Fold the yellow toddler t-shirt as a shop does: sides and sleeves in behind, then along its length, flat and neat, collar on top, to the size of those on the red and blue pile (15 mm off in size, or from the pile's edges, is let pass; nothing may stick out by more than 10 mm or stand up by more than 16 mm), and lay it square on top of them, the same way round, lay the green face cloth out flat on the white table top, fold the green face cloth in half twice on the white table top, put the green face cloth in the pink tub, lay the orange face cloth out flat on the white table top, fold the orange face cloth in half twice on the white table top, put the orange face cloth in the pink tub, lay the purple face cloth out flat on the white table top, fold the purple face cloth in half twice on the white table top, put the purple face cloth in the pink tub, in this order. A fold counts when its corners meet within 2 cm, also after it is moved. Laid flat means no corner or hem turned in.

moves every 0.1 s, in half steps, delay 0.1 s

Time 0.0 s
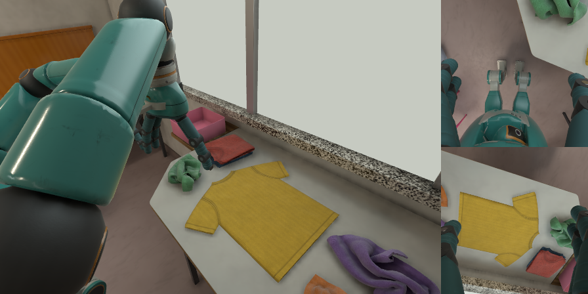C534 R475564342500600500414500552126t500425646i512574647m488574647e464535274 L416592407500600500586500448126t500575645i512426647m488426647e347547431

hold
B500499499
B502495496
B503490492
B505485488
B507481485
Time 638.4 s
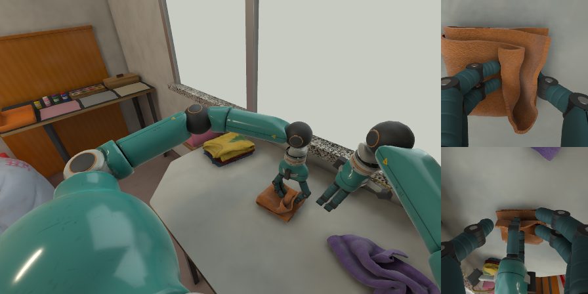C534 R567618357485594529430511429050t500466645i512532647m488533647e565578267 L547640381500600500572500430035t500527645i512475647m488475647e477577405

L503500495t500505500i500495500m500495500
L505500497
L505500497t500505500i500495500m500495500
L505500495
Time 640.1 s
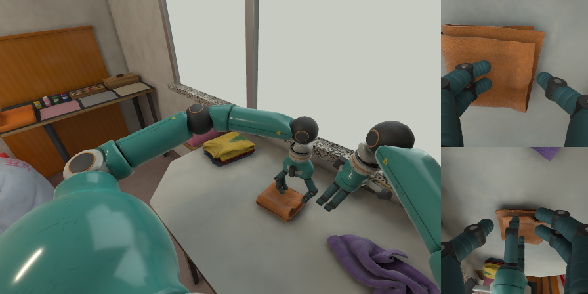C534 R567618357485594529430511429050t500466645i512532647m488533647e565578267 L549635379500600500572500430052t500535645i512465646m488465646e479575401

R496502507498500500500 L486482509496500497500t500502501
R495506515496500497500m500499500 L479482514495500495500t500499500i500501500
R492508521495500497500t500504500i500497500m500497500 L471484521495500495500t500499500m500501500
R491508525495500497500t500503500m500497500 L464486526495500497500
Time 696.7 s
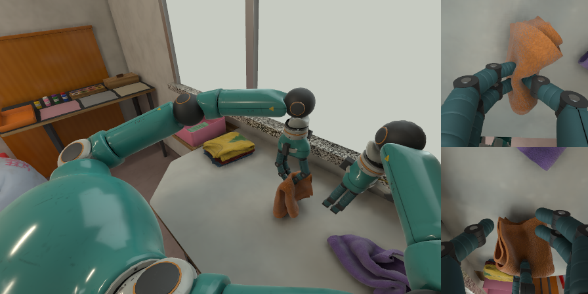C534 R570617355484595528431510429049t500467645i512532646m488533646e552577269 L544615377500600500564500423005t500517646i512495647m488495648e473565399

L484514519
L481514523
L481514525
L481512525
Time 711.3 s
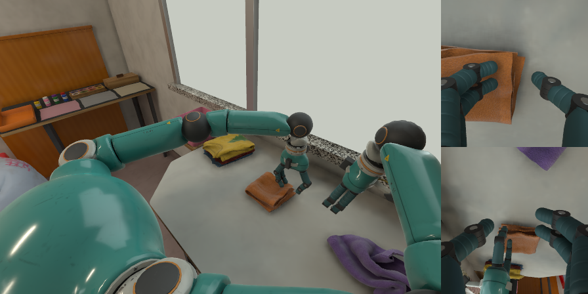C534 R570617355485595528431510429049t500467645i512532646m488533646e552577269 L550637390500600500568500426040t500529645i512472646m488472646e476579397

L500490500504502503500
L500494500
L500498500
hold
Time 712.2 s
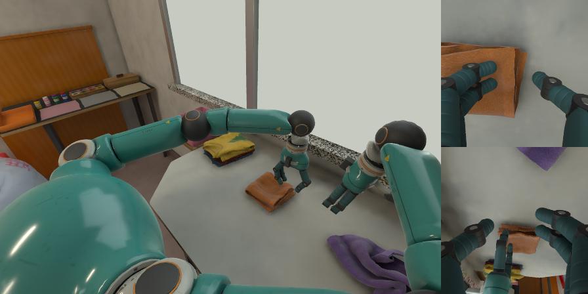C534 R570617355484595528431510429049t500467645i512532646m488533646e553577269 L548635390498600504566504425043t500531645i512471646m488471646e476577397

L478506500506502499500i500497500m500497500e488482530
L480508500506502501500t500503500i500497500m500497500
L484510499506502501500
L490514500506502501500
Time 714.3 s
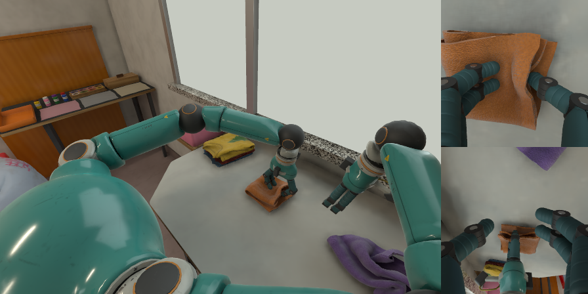C534 R570617355485595528431510429049t500467645i512532646m488533646e552577269 L540642391495599514564514424031t500524644i512476645m488475646e473576405

L495498505t500496500i500504500m500504500
Lt500496500i500504500m500504500
L497500504t500496499i500504499m500504499
L497498505498500498500t500496499i500504499m500504499
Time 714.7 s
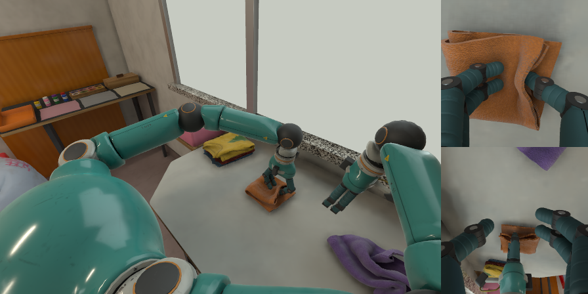C534 R570617355485595528431510429049t500467645i512532646m488533646e552577269 L539642392495599514564514424022t500519644i512480645m488480646e472576407

L495498507496500497500t500496499m500504499
L495498505493500495500i500503500m500503500
L497498505491500494500
L497500505493500495500t500498500i500502500m500502500
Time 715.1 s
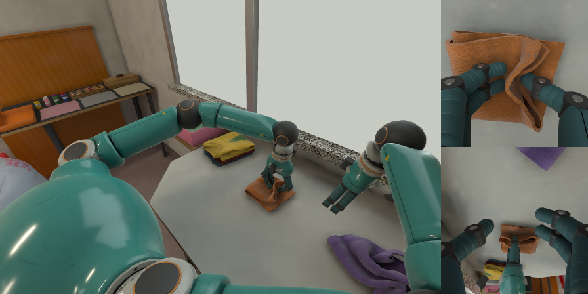C534 R570617355484595528431510429049t500467645i512532646m488533646e552577269 L538641393498599511564509424015t500515643i512484645m488483645e470575411

L497500504495500495500t500498500i500502500m500503500
L498500502496500497500t500498500i500502500
Lt500498500i500502500m500503500
Lt500497500i500503500
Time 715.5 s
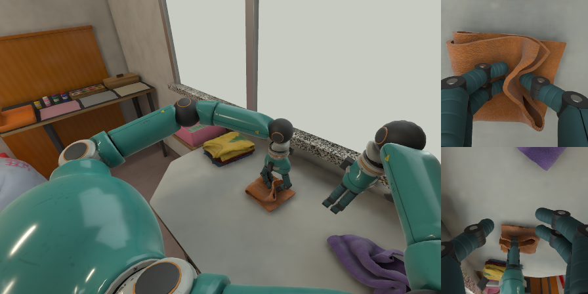C534 R570617355485595528430510429049t500467645i512532646m488533646e552577269 L538641394501600507564505424012t500515643i512485645m488485645e468575415

hold
Lt500497499i500503500m500503499
Lt500496499m500504499
Li500502500
Lm500504499
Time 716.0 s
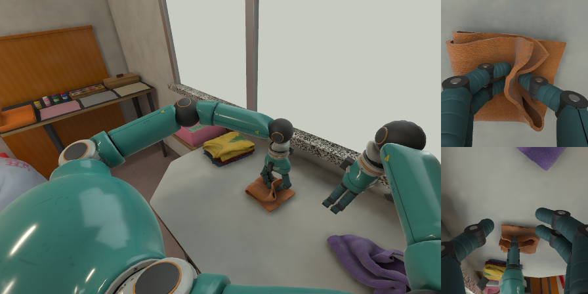C534 R570617355485595528430510429049t500467645i512532646m488533646e552577269 L538641394501600507564505424009t500513643i512488645m488486645e468575415

Li500502499m500505499
Lt500497499
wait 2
Lt500496499
L500498500
L500492500
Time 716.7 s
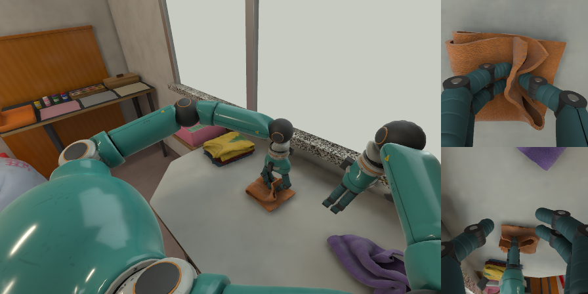C534 R570617355485595528431510429049t500467645i512532646m488533646e552577269 L538641394501600507564505424007t500512644i512489645m488487646e468575414

L500490498i500502500
L501490494
L502492490m500505499
L502496490t500496499
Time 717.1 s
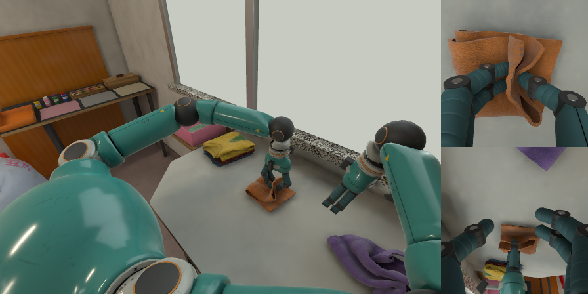C534 R570617355485595528431510429049t500467645i512532646m488533646e552577269 L538639393501600507564505424006t500512644i512490645m488487646e468574414

L502502490
L504506493i500502500
L503510495t500495498
L500512498i500503499m500505498
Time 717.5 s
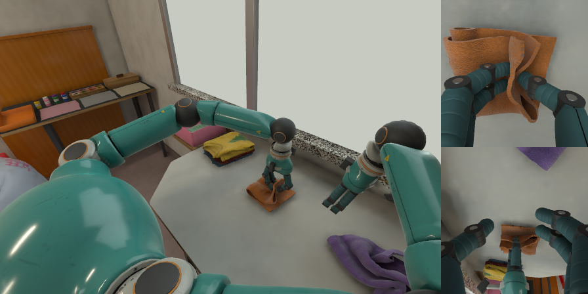C534 R570617355485595528431510429049t500467645i512532646m488533646e552577269 L539640391501600507564505424006t500512644i512490645m488487646e469574413

L501510496t500496499i500502500m500504499
L505504493502500502500t500501500i500498500m500501500
L508502491t500508501i500491501m500494500
L505502493t500510501i500490501m500492500
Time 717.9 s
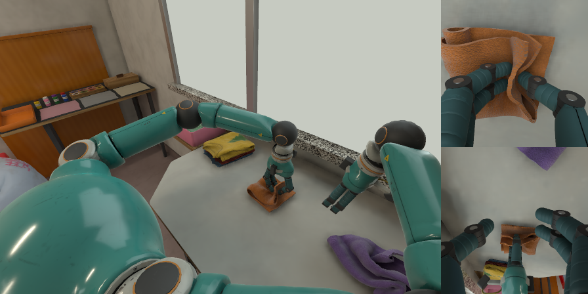C534 R570617355485595528430510429049t500467645i512532646m488533646e552577269 L540641390500600508564506424008t500513645i512489646m488486646e470575411

L503502495t500510501i500491501m500492500
L503500495502500500500t500507500i500492500m500493500
L505500495t500506500i500493500m500493500
L505500495t500505500i500494500
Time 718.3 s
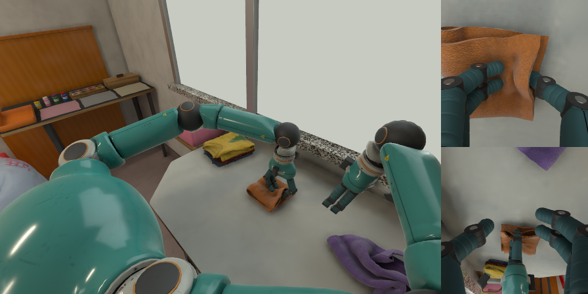C534 R570617355485595528431510429049t500467645i512532646m488533646e552577269 L540641389500600509564507424028t500524646i512479646m488478646e471576409

L505502495t500506500i500493500m500494500
L505502495502500500500
L503502495502500502500t500506500i500493500m500494500
L503500495502500502500i500495500
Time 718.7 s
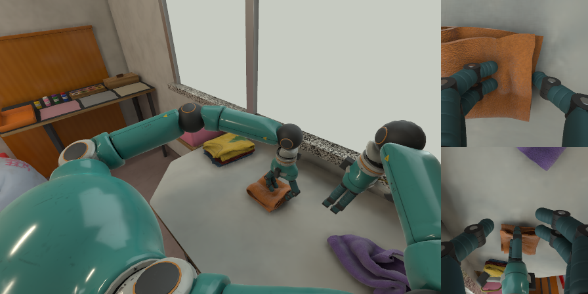C534 R570617355485595528431510429049t500467645i512532646m488533646e552577269 L541642388499600510564508424041t500530646i512472646m488472646e472576407

L505502495502500502500t500506500i500494500m500494500
L505502495504500503500
L505502495505500503500t500506500i500494500m500494500
L505502495505500503500
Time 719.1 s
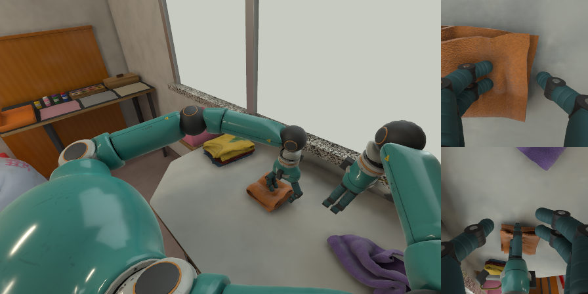C534 R570617355485595528430510429049t500467645i512532646m488533646e552577269 L542642387497599511564511424052t500536646i512466646m488466646e474577403

L503504496504500503500
L500502498
hold
hold
L500502502506498501500t500499500i500500501
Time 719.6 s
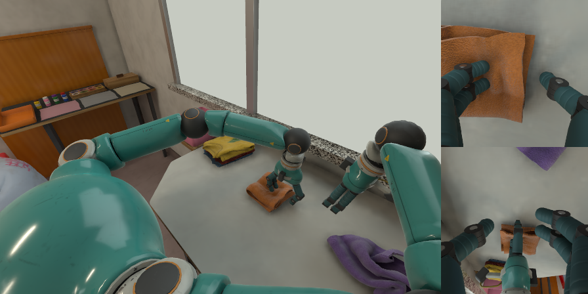C534 R570617355485595528431510429049t500467645i512532646m488533646e552577269 L543642386495599514564513424059t500539646i512463646m488463646e475577400

L499504504511498504500t500496499i500503500m500503500
L497504504513500505500t500497500
L497504504513500505500t500497500m500502500
L497504504510498502500t500493500i500505500m500505500
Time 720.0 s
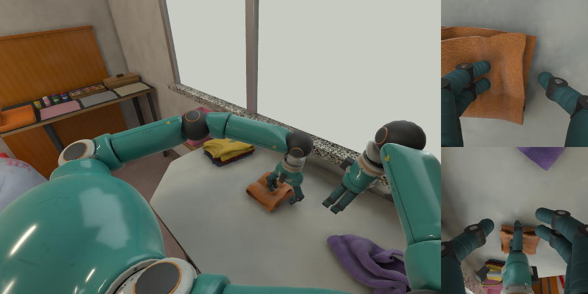C534 R570617355485595528430510429049t500467645i512532646m488533646e552577269 L542643386493598520564520426055t500537645i512464646m488464646e476578397

L497502504508500500500t500495500
L495500505506500501500t500495500i500505500m500504500
L495500505505500503500t500495500i500505500m500504500
L497502504505500505500i500505500m500504500
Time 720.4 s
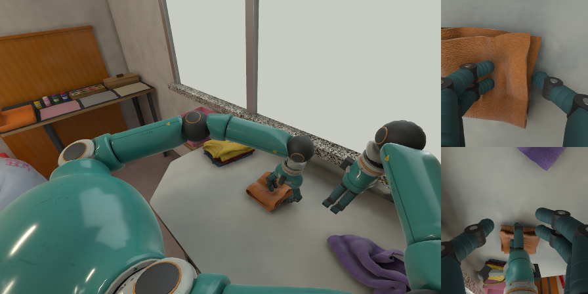C534 R570617355485595528431510429049t500467645i512532646m488533646e552577269 L542643388491596526564526427045t500531645i512469646m488469646e477578395

L497502504505498505500t500495500i500505500m500504500
L497502504505498505500t500496500i500505500m500504500
L497500504507500505500t500495500i500505500m500504500
L497500504507500505500t500496500i500505500m500504500
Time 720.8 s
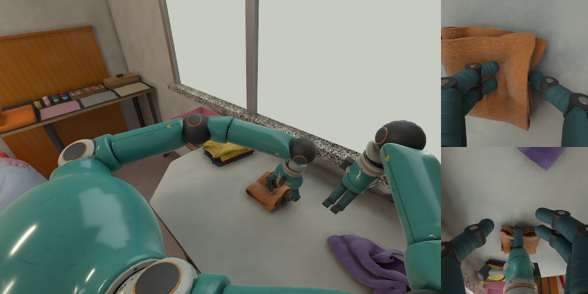C534 R570617355485595528431510429049t500467645i512532646m488533646e552577269 L541643388488595530563531429035t500526645i512474646m488473646e477579392

L497500504505500503500t500496500i500505500m500504500
L497500504t500496500i500505500m500504500
L497498504t500496500i500505500m500504500
L497498505498500498500t500496500i500505500m500504501
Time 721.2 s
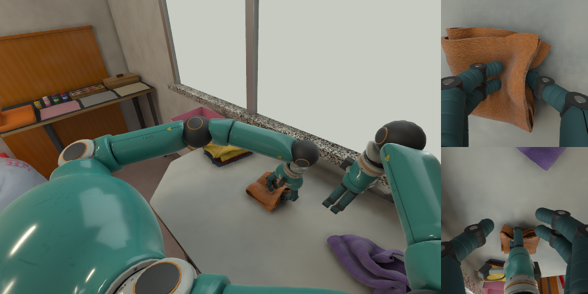C534 R570617355485595528431510429049t500467645i512532646m488533646e552577269 L540643389485593534562535430025t500521645i512480647m488478646e478579390

L495498505495500497500t500495500i500505500m500504501
L495498503495500497500i500505500m500504500
L498498502496500497500t500497500m500505500
Lt500498499i500502499m500502499
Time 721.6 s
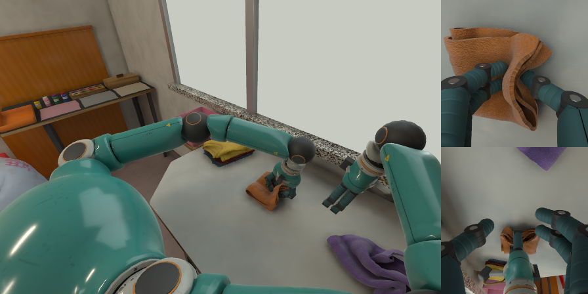C534 R570617355485595528431510429049t500467645i512532646m488533646e552577269 L539643390487594531563532429016t500516645i512484647m488482647e477578394

Lt500492497i500506498m500506498
L500500500t500488495i500510496m500510496
Lt500487495i500510496m500510497
Lt500490496
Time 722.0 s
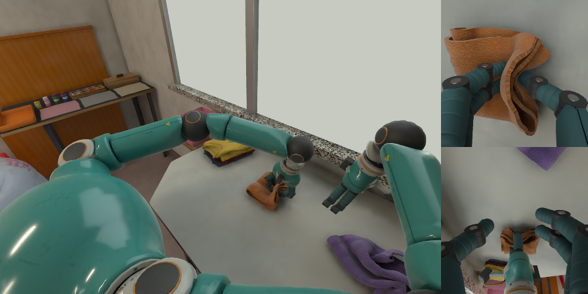C534 R570617355485595528430510429049t500467645i512532646m488533646e552577269 L539643390488594531563531429009t500512644i512487646m488485646e477577395

Li500509497
Lm500508497
hold
hold
Lt500491496
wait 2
L500494500498500500500
L500486502495500497500
L499480504493502496500
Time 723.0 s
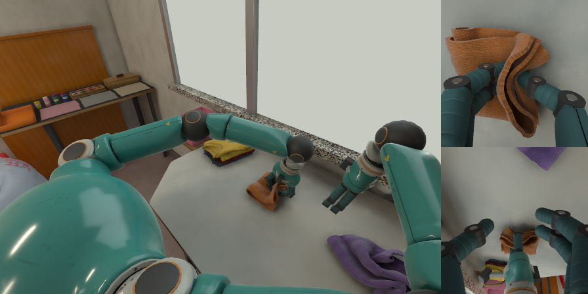C534 R570617355485595528430510429049t500467645i512532646m488533646e552577269 L539642390488595530563531429006t500511644i512488646m488486646e476577395

L497478504493502496500
L497476504491500496500
L497474505491500496500
L495474505491500496500
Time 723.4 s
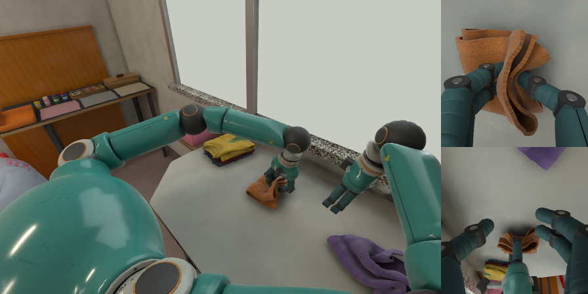C534 R570617355484595528431510429049t500467645i512532646m488533646e552577269 L539637391491596525564525427006t500511644i512488646m488487646e474574400

L495474507491500496500
L495476507491502496500
L495478507492502498500
L495480507492500498500
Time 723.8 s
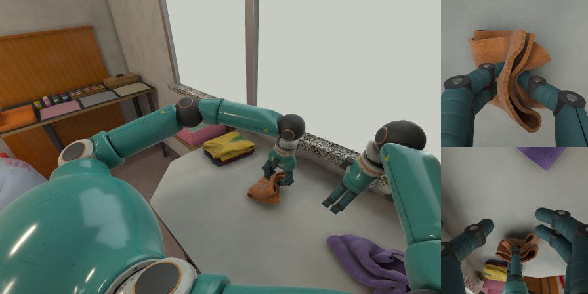C534 R570617355484595528430510429049t500467645i512532646m488533646e552577269 L538632392494598518564517425006t500511644i512488646m488487645e471570406

L497484505494500499500
hold
L500498502
hold
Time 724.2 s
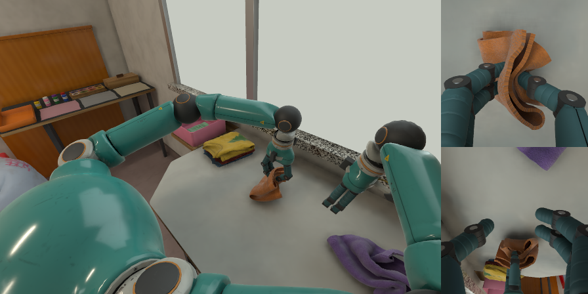C534 R570617355485595528430510429049t500467645i512532646m488533646e552577269 L537629393495599514564514424006t500511644i512489646m488487645e470569408

hold
L497488504496498497500
L495476507495494497500
L492470511493492496500
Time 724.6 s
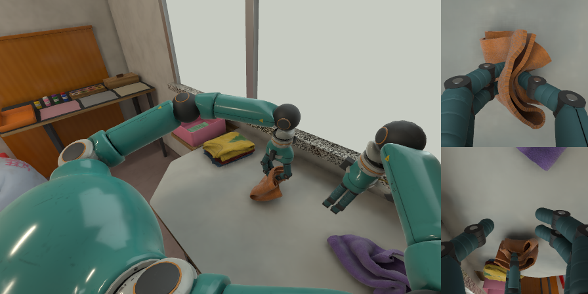C534 R570617355484595528430510429049t500467645i512532646m488533646e552577269 L537627394496599513565512425006t500511644i512489646m488487645e469568409

L490470510492492498500
L491468513492492498500
L491468513491492496500
L489468514491492496500
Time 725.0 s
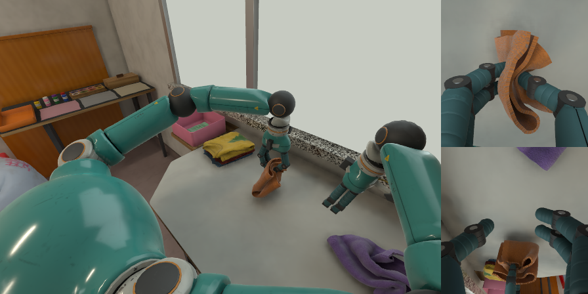C534 R570617355484595528431510429049t500467645i512532646m488533646e552577269 L535620396497600507570507429006t500511644i512489646m488487645e466565413

L489466516491490496500
L489466514492486498500e481480515
L489466514496482499500
L489464516498480500500
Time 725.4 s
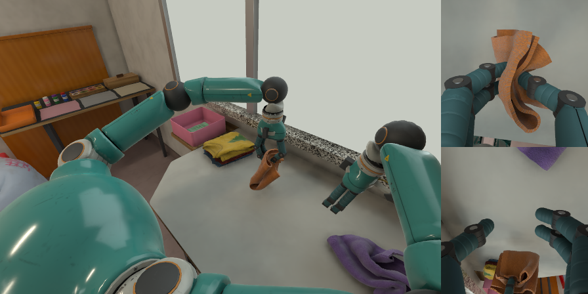C534 R570617355484595528431510429049t500467645i512532646m488533646e552577269 L532613399500600500576500435006t500511644i512489646m488487645e462562418

L487462516498476500500
L489460516500474500500
L489462516500472500500
L488464518500472500500
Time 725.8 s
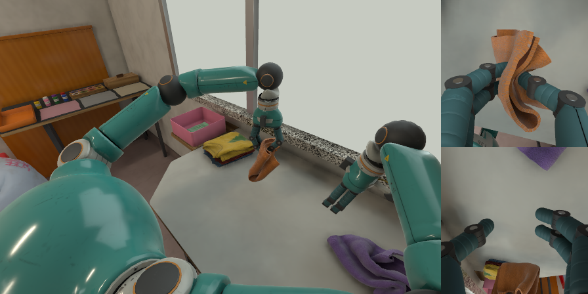C534 R570617355485595528430510429049t500467645i512532646m488533646e552577269 L530605402500600500586500450006t500511644i512489646m488487645e458557419

L486468522500472500500
L483474523500470500500
L486482522500472500500
L491490513500482502500
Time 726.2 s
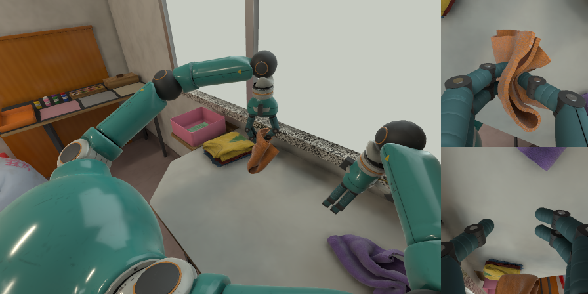C534 R570617355484595528430510429049t500467645i512532646m488533646e552577269 L526598407501600500595499470005t500511644i512489646m488487645e455554421

hold
L500500500
hold
hold
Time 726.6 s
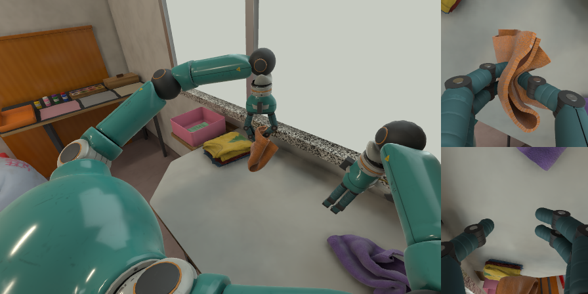C534 R570617355485595528430510429049t500467645i512532646m488533646e553577269 L526597408500600499597500475005t500511644i512489646m488487645e454553422

hold
hold
hold
hold
